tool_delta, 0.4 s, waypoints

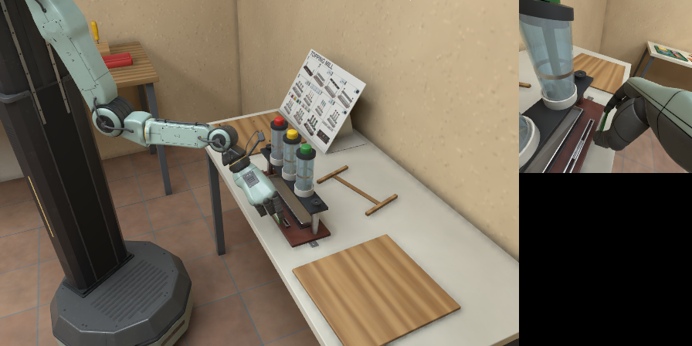R 33 816 965, 35 92 15, 39 0 -92, 29, tips 20 23 148, 19 88 150, 8 53 76, -13 51 68. Base. Camera 898, -1 58 82, 100 2 0

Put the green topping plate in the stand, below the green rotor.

R496500513499500500485t501517497i502485497m500500500r500500500 B500500500
